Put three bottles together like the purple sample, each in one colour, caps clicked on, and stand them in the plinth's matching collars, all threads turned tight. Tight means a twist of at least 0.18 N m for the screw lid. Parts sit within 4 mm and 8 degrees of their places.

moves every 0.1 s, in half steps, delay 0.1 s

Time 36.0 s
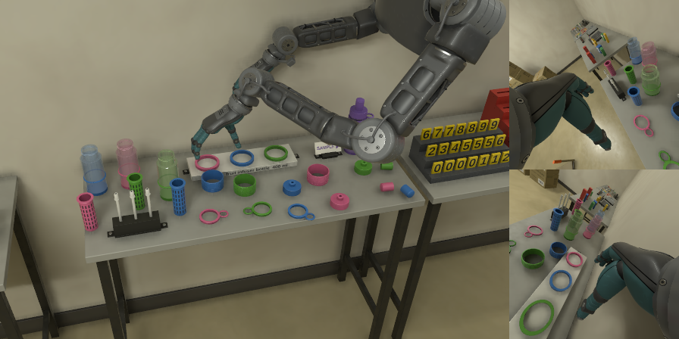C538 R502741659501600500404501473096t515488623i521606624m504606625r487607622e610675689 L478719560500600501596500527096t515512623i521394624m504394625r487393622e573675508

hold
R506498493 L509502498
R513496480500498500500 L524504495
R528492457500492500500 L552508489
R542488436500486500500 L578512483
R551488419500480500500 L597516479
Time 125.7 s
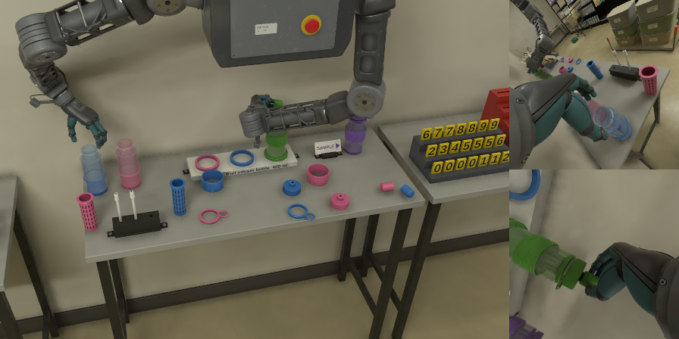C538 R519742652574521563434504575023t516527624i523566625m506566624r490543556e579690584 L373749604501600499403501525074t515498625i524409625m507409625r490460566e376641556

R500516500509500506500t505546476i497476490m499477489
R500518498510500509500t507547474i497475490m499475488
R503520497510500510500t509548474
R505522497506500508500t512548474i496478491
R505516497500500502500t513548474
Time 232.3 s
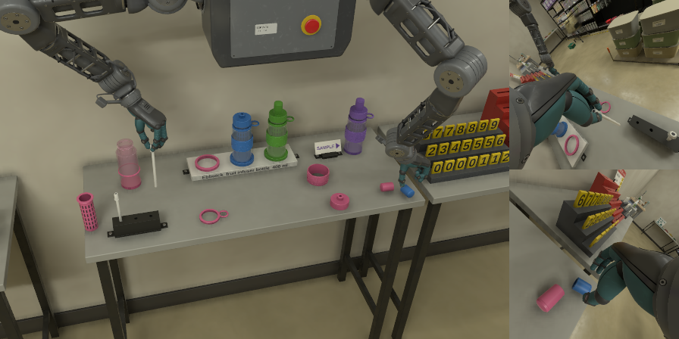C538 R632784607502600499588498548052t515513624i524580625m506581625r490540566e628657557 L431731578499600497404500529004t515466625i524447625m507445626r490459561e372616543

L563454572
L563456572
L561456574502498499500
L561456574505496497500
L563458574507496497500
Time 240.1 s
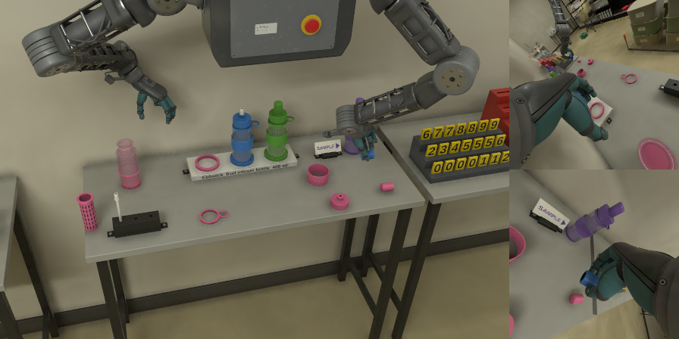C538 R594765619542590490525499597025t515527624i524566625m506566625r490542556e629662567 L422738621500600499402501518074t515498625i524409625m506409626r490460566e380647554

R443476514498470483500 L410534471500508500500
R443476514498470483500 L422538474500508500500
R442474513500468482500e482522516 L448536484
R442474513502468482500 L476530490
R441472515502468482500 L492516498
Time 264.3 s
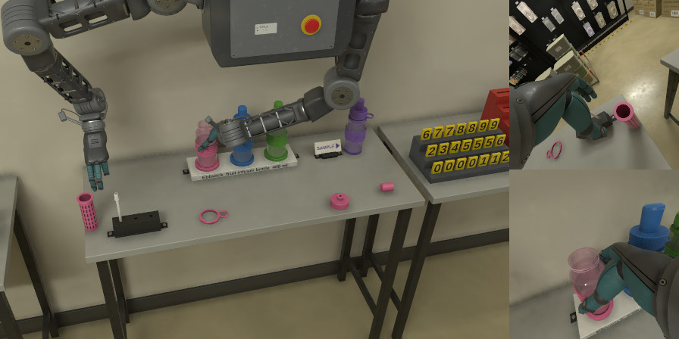C538 R463765635436573525535498594088t515495624i524599625m506598625r490541561e566691593 L385755562500600499472501596066t515494624i524413626m506413625r490460566e374629545

R515430495499496496500t500506501i500496501m500497500r500500504 L456540486
R506416501498490491500t500501500i499500500m500500499r500500503 L477530493
R494404509495484485500i500501500m500499500 L492516500
R486402509494480480500i500501499m500501500e514500518
R482414500495476478500e502500525
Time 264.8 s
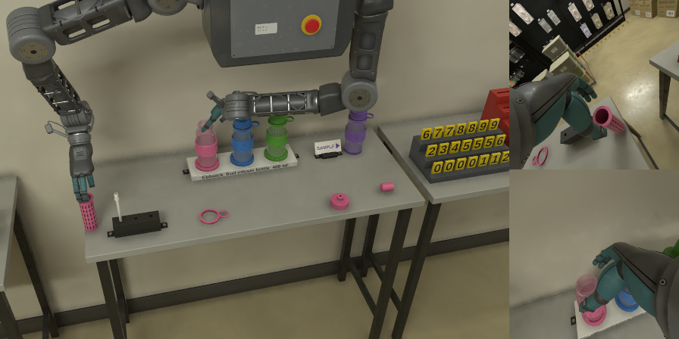C538 R465745635441579518527498596085t515497625i523598626m506597625r490540566e575691592 L379761560500600499473501596066t515494624i524413626m506413625r490460566e375634546

R486436489495474476500
R492464473497470479500
R494488462498468481500
R499506452500468482500
R500518447502468484500
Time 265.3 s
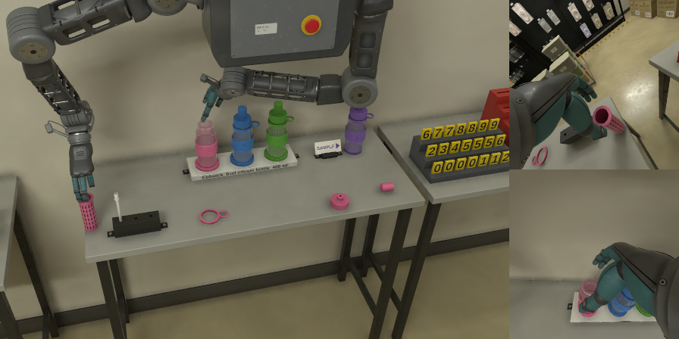C538 R463734628456590501500498600086t515497625i523597625m506598625r490540566e576691597 L379761560500600499473501596066t515494624i524413626m506413625r490460566e375634546

R501528441502468484500e508498510
R504534437502468484500e508498510
R505540435503466486500e507498506
R505546433503466486500e506500501
R506548431505466487500
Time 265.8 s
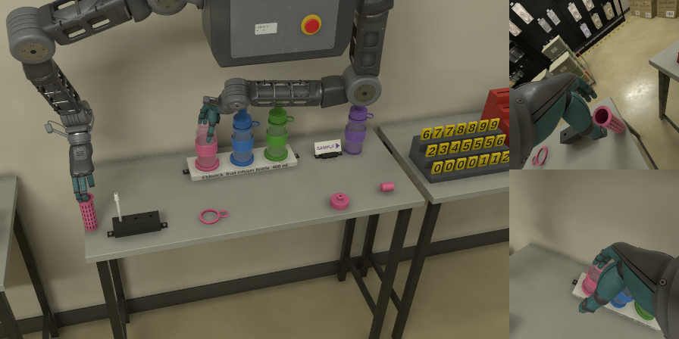C538 R465743611471595493469498595086t515497625i523597625m506598625r490540566e578690599 L379761560500600499473501596066t515494624i524413626m506413625r490460566e375634546

R506548431505466487500
R506550431505468489500
R505550433507468489500e489500502
R505550433507466489500e485500503
R504550437507466489500e484500500
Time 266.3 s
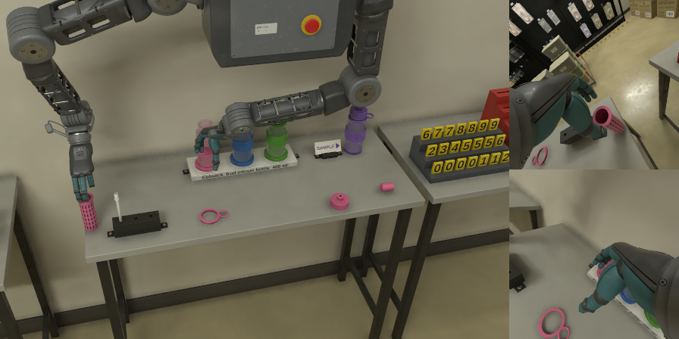C538 R467756592485599492441498580086t515497625i523597625m506598625r490540566e577690598 L379761560500600499473501596066t515494624i524413626m506413625r490460566e375634546

R506552440509466490500
R503554443508466492500
R503558451508466492500
R501560461510468492500
R500570473510470494500e461500499
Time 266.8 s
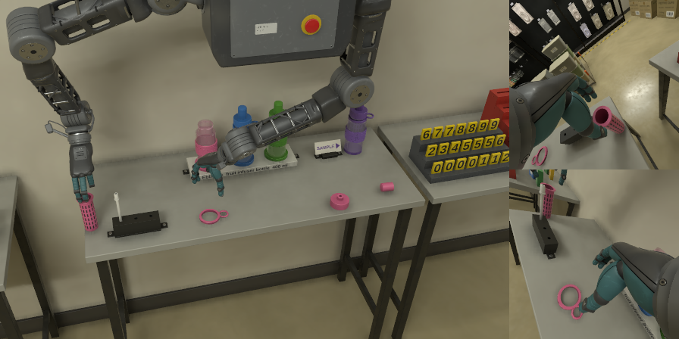C538 R468773577497600499416498555086t515497625i523597625m506598625r490540566e569691597 L379761560500600499473501596066t515494624i524413626m506413625r490460566e375634546

R498578481507476496500e456498496
R500564492503486497500 L500500500
R500542492500494500500
R500520498
hold
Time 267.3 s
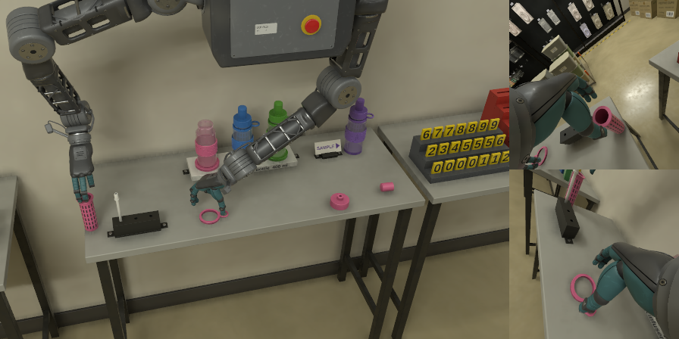C538 R468788574499600502410498544086t515497625i523597625m506598625r490540566e561690595 L379761560500600499473501596066t515494624i524413626m506413625r490460566e375634546

hold
hold
R500510500t500501500i500498500
R502520500t500505501i500496501m500497500r500500499e491498484
R500528500501500502500t500504500i500495500m500495500r500500501e490498473
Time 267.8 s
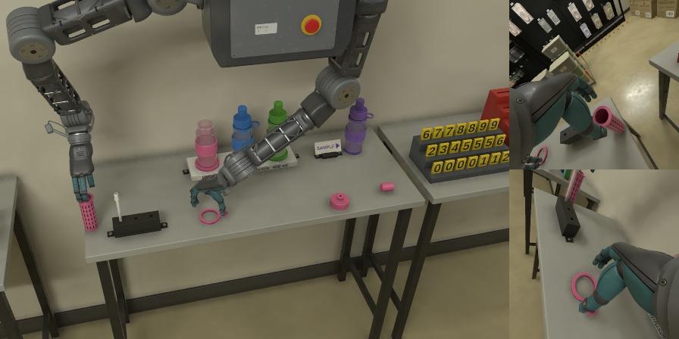C538 R468789574499600502410498544084t515497625i523596625m506597625r490540566e561690594 L379761560500600499473501596066t515494624i524413626m506413625r490460566e375634546

R500532500t500503500m500495500r500500501e482498469
R500530500t500502500i500498500m500499500r499500500e482496473
R500522500t500502499i500495500m500496500e484496480
R500512500t500503499i500494500m500495500e491498486
Rt500504500m500495500e498500489
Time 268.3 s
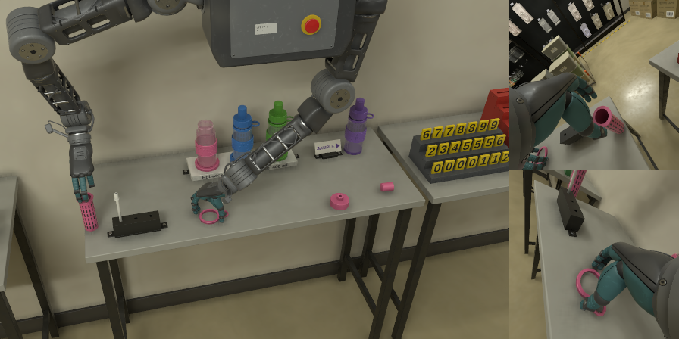C538 R468796574498600503410497544075t514500624i523589625m506591625r489540566e556689588 L379761560500600499473501596066t515494624i524413626m506413625r490460566e375634546

Rt501508501i500495500m500495500r501500500
Ri500495500m500495500e502500492
Ri500495500m500495500
Ri500495500m500495500
Ri500495500m500495500
